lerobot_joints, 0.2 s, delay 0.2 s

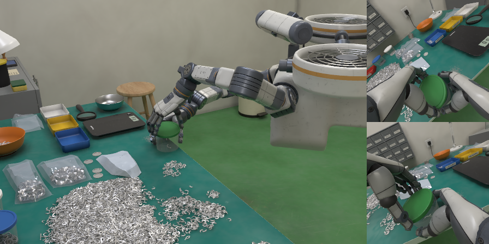R joints 70 7 -79 90 -135 36 -82, 442 244 28, -21 83 -52, 97 24 -1, 76, tips 15 0 125, 24 92 125, 6 91 126, -10 43 56, -22 41 51. L joints -24 122 35 120 85 -69 87, 437 255 83, 3 -14 -99, -85 -52 5, 88, tips 14 5 124, 21 -98 125, 4 -98 125, -13 -92 121, -28 -94 107. Torso joints 328. Camera -42 1509 663, 29 -88 -39, -95 -30 -3
{"right_j1.pos": 70.1, "right_j2.pos": 7.4, "right_j3.pos": -79.1, "right_j4.pos": 89.6, "right_j5.pos": -135.5, "right_j6.pos": 35.9, "right_j7.pos": -81.7, "right_grip.pos": 79, "right_thumb_x.pos": 15.2, "right_thumb_y.pos": 0.3, "right_thumb_z.pos": 124.7, "right_index_x.pos": 23.8, "right_index_y.pos": 91.9, "right_index_z.pos": 125.3, "right_middle_x.pos": 5.9, "right_middle_y.pos": 90.9, "right_middle_z.pos": 125.5, "right_ring_x.pos": -9.9, "right_ring_y.pos": 42.8, "right_ring_z.pos": 55.7, "right_little_x.pos": -21.8, "right_little_y.pos": 41.4, "right_little_z.pos": 50.9, "left_j1.pos": -24.4, "left_j2.pos": 122.0, "left_j3.pos": 34.8, "left_j4.pos": 120.2, "left_j5.pos": 84.6, "left_j6.pos": -68.5, "left_j7.pos": 87.5, "left_grip.pos": 92, "left_thumb_x.pos": 14.3, "left_thumb_y.pos": 5.1, "left_thumb_z.pos": 124.2, "left_index_x.pos": 21.1, "left_index_y.pos": -98.1, "left_index_z.pos": 124.9, "left_middle_x.pos": 4.0, "left_middle_y.pos": -98.1, "left_middle_z.pos": 125.2, "left_ring_x.pos": -12.6, "left_ring_y.pos": -91.9, "left_ring_z.pos": 121.4, "left_little_x.pos": -27.8, "left_little_y.pos": -93.8, "left_little_z.pos": 107.3, "t1.pos": 327.5}

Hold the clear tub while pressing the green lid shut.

{"right_j1.pos": 70.1, "right_j2.pos": 7.5, "right_j3.pos": -79.1, "right_j4.pos": 89.7, "right_j5.pos": -135.4, "right_j6.pos": 35.9, "right_j7.pos": -81.7, "right_grip.pos": 64, "right_thumb_x.pos": 15.3, "right_thumb_y.pos": 12.1, "right_thumb_z.pos": 125.5, "right_index_x.pos": 23.8, "right_index_y.pos": 85.6, "right_index_z.pos": 126.4, "right_middle_x.pos": 6.0, "right_middle_y.pos": 85.4, "right_middle_z.pos": 125.3, "right_ring_x.pos": -10.0, "right_ring_y.pos": 43.1, "right_ring_z.pos": 55.5, "right_little_x.pos": -21.4, "right_little_y.pos": 41.4, "right_little_z.pos": 50.8, "left_j1.pos": -26.0, "left_j2.pos": 125.7, "left_j3.pos": 35.5, "left_j4.pos": 120.1, "left_j5.pos": 84.4, "left_j6.pos": -68.7, "left_j7.pos": 89.7, "left_grip.pos": 76, "left_thumb_x.pos": 16.8, "left_thumb_y.pos": -30.9, "left_thumb_z.pos": 124.2, "left_index_x.pos": 19.9, "left_index_y.pos": -76.9, "left_index_z.pos": 126.0, "left_middle_x.pos": 4.1, "left_middle_y.pos": -87.9, "left_middle_z.pos": 125.2, "left_ring_x.pos": -12.4, "left_ring_y.pos": -90.6, "left_ring_z.pos": 121.4, "left_little_x.pos": -27.8, "left_little_y.pos": -93.9, "left_little_z.pos": 107.2, "t1.pos": 327.5}
